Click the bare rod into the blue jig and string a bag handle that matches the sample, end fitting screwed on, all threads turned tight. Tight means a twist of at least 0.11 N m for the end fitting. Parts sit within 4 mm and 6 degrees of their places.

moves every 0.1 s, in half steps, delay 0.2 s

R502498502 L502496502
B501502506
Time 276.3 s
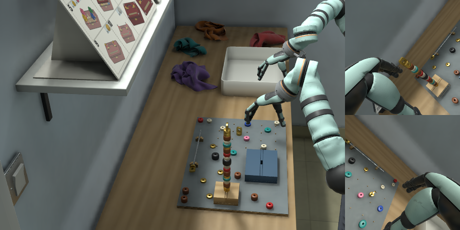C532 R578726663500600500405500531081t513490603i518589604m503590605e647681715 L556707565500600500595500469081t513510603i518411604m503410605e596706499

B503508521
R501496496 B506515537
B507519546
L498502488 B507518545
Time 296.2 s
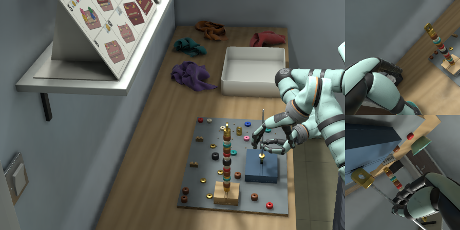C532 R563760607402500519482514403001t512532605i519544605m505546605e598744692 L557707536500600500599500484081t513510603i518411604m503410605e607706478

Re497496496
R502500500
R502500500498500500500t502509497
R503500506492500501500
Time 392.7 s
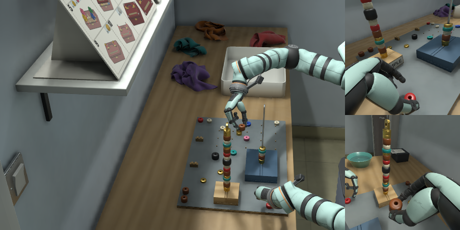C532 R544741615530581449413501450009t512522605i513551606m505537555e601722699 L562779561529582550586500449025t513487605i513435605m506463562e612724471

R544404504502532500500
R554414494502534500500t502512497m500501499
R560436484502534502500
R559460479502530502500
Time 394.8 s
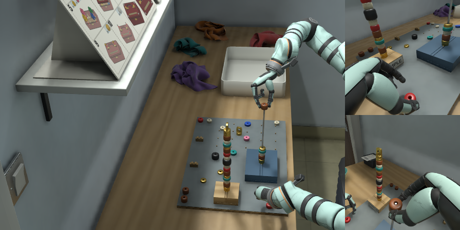C532 R562723613505582443400500492010t513522605i513551606m505538553e616698706 L562779561529582550586500449025t513487605i513435605m506463562e612724471

R502576502
R502584502
R502586502
R504588501
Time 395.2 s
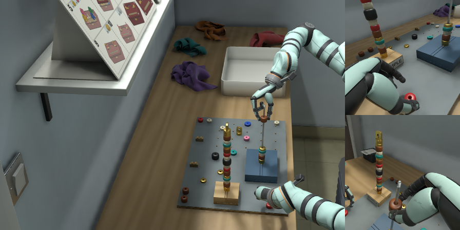C532 R562740613505582443400500492010t513522605i513551606m505538553e614706708 L562779561529582550586500449025t513487605i513435605m506463562e612724471

R504586501e486544501
R502570500
R504550499
R504526501
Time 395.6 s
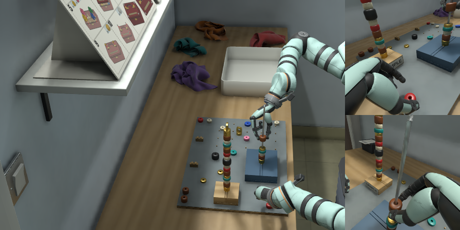C532 R562758613505582443400500492010t513522605i513551606m505538553e611715709 L562779561529582550586500449025t513487605i513435605m506463562e612724471

R502506502
hold
hold
Rt501509498i501491497 L504510501t500497500i500503500
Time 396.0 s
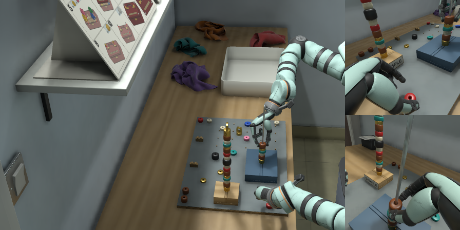C532 R562762613505582443400500492010t513522605i513551606m505538553e611718709 L562779561529582550586500449025t513487605i513435605m506463562e612724471

R501496504t500503499i500497499 L504524501t500495500i500505500
R498496521500504500500t500499500i500501500 L504528501t500495500i500505500
R492496542500506500500t500499500i500501500 L502526502498500500500t500495500i500505500
R480502565500510500500t500497500i500503500 L502514502t500495500i500505500
